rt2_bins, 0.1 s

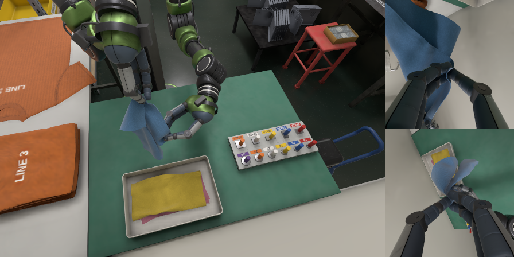R 600 50 387, 28 0 -96, -93 25 -27, 0, tips 0 -6 146, 12 6 148, -12 5 148. L 632 86 248, 46 -88 -11, 89 46 0, 0, tips 0 4 147, 12 -5 147, -12 -7 148. Base. Camera 861 95 707, -45 11 -89, 24 97 0

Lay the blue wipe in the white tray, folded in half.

0 128 127 127 132 127 126 255 128 128 128 128 128 128 128 128 128 128 130 129 130 129 130 255 128 128 128 128 128 128 128 128 128 128 128 128
